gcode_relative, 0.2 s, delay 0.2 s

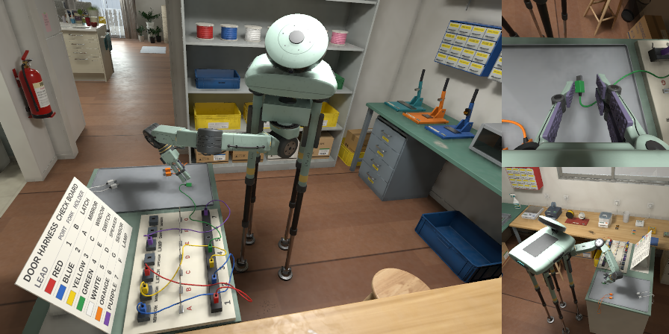R 294 -432 71, 7 58 -81, 96 19 21, 36. Base. Camera 1381 -20 861, -84 -8 -54, -14 99 7

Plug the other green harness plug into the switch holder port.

G4 P0
